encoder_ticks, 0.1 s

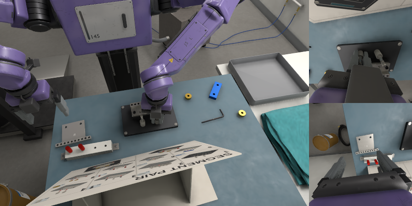R joints 145 50 43 116 -33 -92 73, 439 -222 1041, 0 0 -100, -5 100 0, 94. L joints 124 28 49 107 -45 -73 66, 467 112 937, 0 0 -100, -28 -96 0, 17. Torso joints 743. Base. Camera 817 40 1537, -57 10 -81, 21 98 -2
3696,2615,2540,3371,1669,1006,2879,94,3460,2371,2608,3267,1537,1219,2794,17,743,0,0,2048

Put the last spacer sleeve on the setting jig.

3696,2615,2540,3370,1670,1005,2878,94,3461,2371,2608,3269,1537,1219,2794,32,742,0,0,2048
